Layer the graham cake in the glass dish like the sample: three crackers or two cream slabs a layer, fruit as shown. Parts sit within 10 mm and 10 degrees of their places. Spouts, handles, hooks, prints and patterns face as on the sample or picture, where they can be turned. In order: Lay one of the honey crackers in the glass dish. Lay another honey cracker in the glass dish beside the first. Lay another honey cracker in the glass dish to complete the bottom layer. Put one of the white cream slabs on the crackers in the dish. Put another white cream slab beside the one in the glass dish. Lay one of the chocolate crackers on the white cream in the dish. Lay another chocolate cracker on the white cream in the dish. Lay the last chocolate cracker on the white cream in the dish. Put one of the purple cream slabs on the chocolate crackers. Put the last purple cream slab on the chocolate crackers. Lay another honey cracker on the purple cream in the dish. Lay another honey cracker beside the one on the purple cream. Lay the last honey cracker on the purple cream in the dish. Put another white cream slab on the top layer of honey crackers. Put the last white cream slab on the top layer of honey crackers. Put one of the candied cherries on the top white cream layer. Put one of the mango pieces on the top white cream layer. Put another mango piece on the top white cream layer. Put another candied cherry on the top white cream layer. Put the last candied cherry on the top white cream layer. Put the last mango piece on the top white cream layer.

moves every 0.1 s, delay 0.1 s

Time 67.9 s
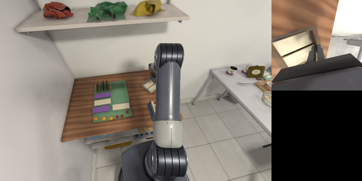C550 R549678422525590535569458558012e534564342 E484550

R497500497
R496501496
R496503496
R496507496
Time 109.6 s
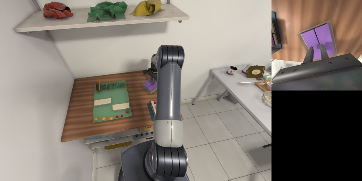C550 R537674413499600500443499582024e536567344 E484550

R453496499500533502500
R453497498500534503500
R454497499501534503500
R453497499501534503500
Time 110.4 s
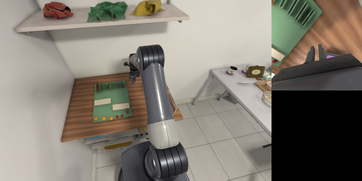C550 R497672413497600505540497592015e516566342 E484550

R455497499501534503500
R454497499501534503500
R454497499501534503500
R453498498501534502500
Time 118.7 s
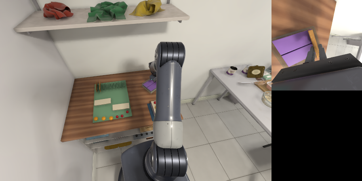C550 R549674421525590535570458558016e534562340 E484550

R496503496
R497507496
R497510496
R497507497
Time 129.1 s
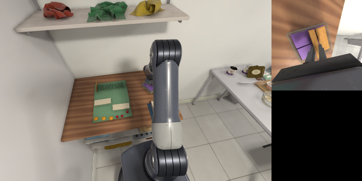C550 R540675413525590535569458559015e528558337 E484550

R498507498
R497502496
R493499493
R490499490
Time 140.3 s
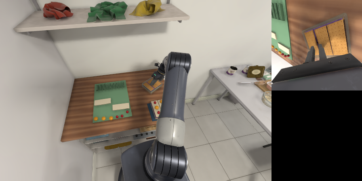C550 R536677410457589486569543558015e548577349 E484550

hold
R495491495501497499500
R488484489503493497540
R473488477506485495500
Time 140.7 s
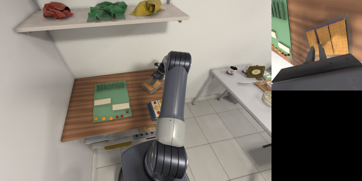C550 R534675409458590486568541561015e547576348 E484550

R458498466508477493500
R452503461509473491500
R452503460509472491500
R452503460510472491500
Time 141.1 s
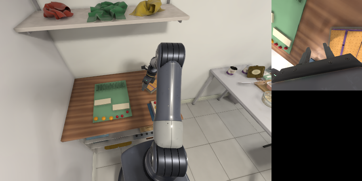C550 R517674395474595485546526585050e534563341 E484550

R452503461510473491500
R452503462509473491500
R452503462509473492500
R452505462508477493500
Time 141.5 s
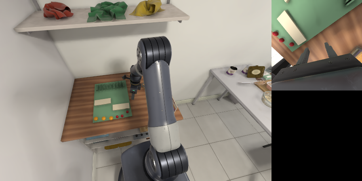C550 R496676378492599493508508599055e517553331 E484550

R454507464506482494500
R463508471503489497500
R475508479501496499500
R488505489500499500500
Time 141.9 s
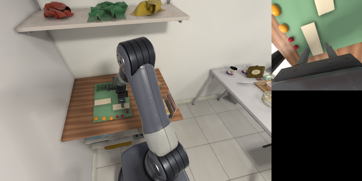C550 R478679364500600500485500599055e503551322 E484550

hold
hold
R501499500
hold
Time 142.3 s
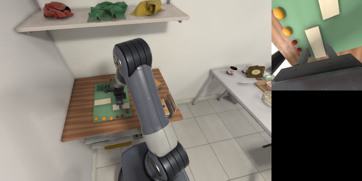C550 R476680362500600500485500599055e501551322 E484550

hold
hold
R502500500
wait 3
R500506499
R499512499
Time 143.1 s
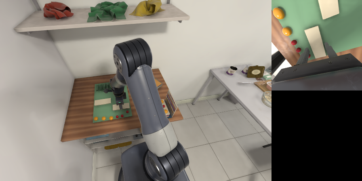C550 R476680363500600500485500599055e500552322 E484550

R500514500
R501512500
R501507500
hold
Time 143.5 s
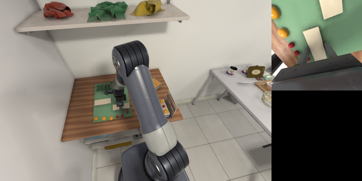C550 R476686362500600500485500599055e499555325 E484550

hold
R500499499501500501497
hold
R501499499500500500497
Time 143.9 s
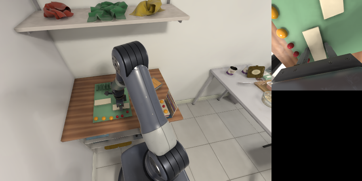C550 R476687362500600500485500599052e499555325 E484550

hold
R501499500500500500497
hold
hold
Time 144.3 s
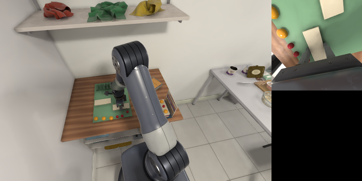C550 R476686362500600500485500599047e499555325 E484550

R501500499500500500497
hold
hold
R501486500
R503473501
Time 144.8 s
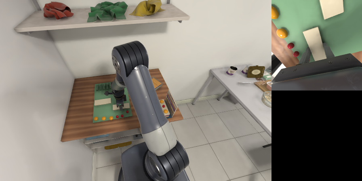C550 R476686362500600500485500599045e499555325 E484550

R512471510501496500500
R523476522501492500500
R534485534502489501500
R542493541502486501500
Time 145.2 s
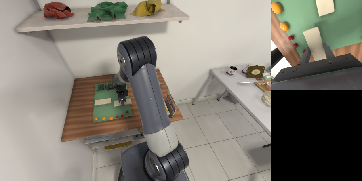C550 R481676367500600501479499598045e505549322 E484550

R546497544502484501500
R546497544503484501500
R545497543503485500500
R545497544503485500500
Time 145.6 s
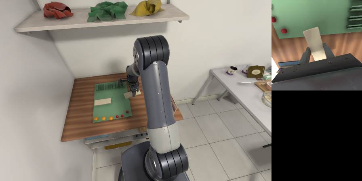C550 R499674386497600504458496591045e516552329 E484550

R544498544503486501500
R544499543502487501500
R544501542502491500500
R542502540502495500500
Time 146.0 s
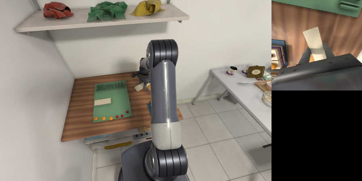C550 R521673408494600506438492578045e529562340 E484550

R534502532501497500500
R524502522
R512501511
hold
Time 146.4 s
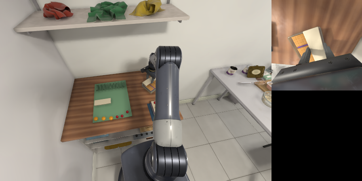C550 R533675420494600506435491576045e534569345 E484550

hold
hold
hold
hold
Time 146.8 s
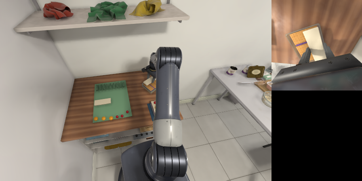C550 R534675421494600507436491576045e535570346 E484550

R499499499
hold
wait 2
R501503499
R502507499
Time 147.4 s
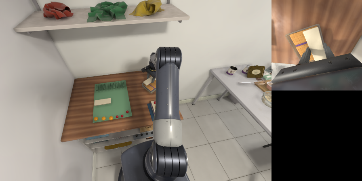C550 R533675421494600507436491576045e535570346 E484550

R502508499
R501506499500501500507
R500503499
R500501499
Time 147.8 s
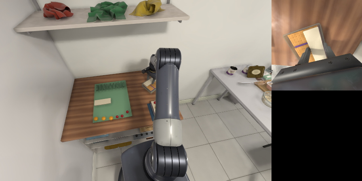C550 R534678421494600507436491577052e535571347 E484550

hold
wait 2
R497488497
R490479493500501499503
R471484484499505499500
